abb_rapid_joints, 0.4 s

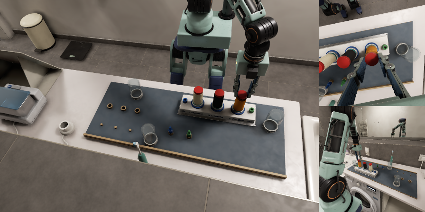R joints 2 26 36 98 -17 61 39, 472 215 177, 1 1 -100, -2 100 1, 36. Torso joints 419. Base. Camera 1085 81 914, -55 -19 -81, -20 97 -9
MoveAbsJ [2.0,26.4,36.4,97.7,-17.4,61.1,38.6], vmax, fine, tool0;
g_MoveTo 36.2;
Set_torso [418.6];
Set_base [0.0,0.0,0.0];

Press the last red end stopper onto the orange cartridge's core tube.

MoveAbsJ [1.7,27.2,36.0,98.5,-17.9,59.6,39.0], vmax, fine, tool0;
g_MoveTo 26.3;
Set_base [0.0,-0.1,0.0];
